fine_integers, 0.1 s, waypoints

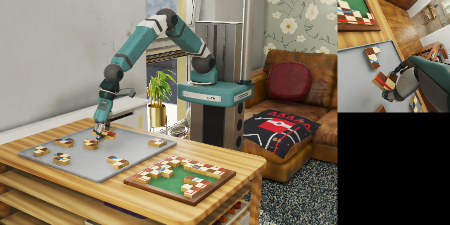R 695 -60 100, -17 -26 -95, 93 27 -24, 36, tips 15 12 124, 15 83 125, 6 43 65. Base. Camera 1786 1024 610, -79 -56 -27, -58 82 0
69518,-5976,9967,18202,24991,-4883,3572,1528,1226,12397,1527,8259,12538,645,4336,6548,0,0,0

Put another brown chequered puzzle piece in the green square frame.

67468,-4417,10266,11114,28231,-8257,2072,1535,1819,12348,1505,7661,12477,645,4438,6470,-34,0,-4
